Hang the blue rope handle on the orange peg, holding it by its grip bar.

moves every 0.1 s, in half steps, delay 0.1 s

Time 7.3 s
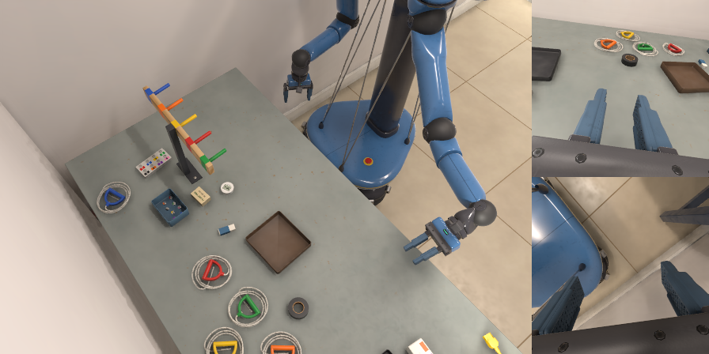C559 R522897588494600493401493487094e579842651 L591815368414533460458500591035e631807470

R500536500e502540500 L500538500e500540500
R500532500e502540500 L500532500e500540500
R500526502e500538500 L500526500e500536500
R500518500e500526500 L500518500e500526500
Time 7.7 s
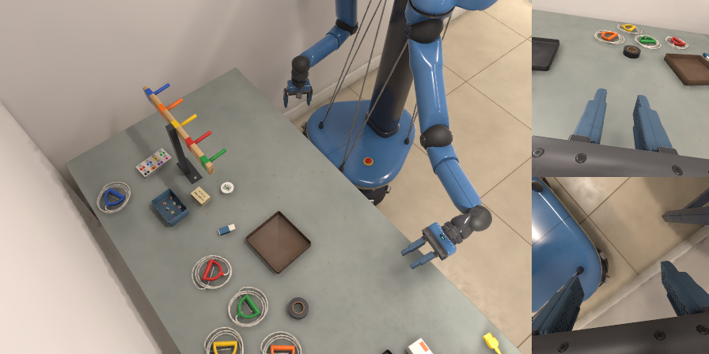C559 R522906588494600494401494487094e579851651 L591823368414533460457500591035e631816470

R500512500e500514500 L500510502e500514500
L500504502
hold
L500502500
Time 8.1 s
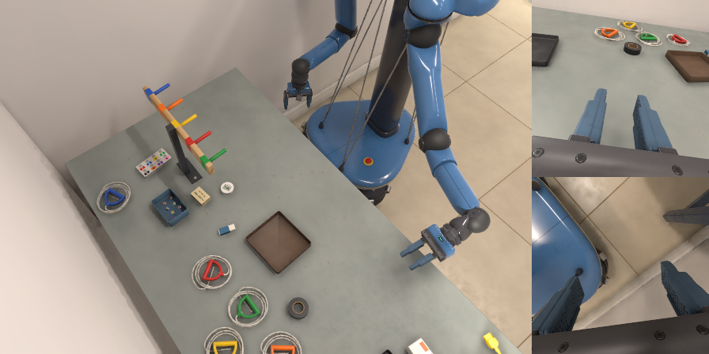C559 R522907588494600493401493487094e579852651 L591824368414533460458500591035e631817470

hold
hold
hold
B502502495
B505505486
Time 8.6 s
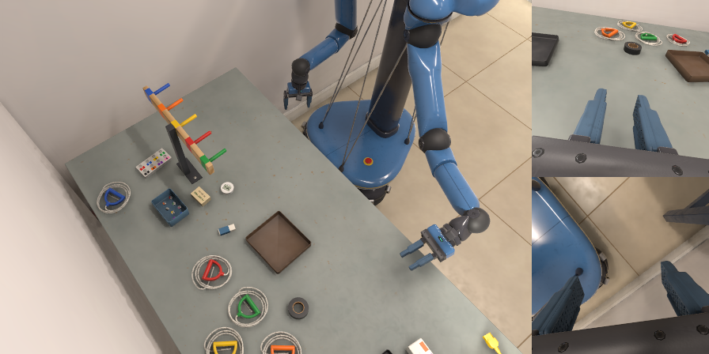C559 R522907588494600493401493488094e579852651 L590824368414533460458500591035e630817469

B508508477
B511512468
B514515459
B517517451
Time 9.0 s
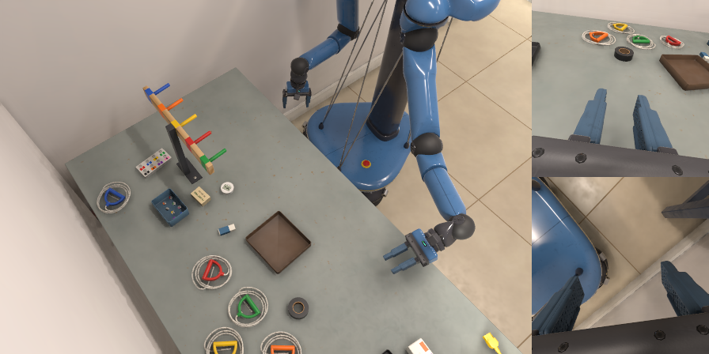C559 R520907589494600494400493496094e583852647 L571824364411533467465500594035e616817461

B519519444
B522522437
B524524432
B525525428
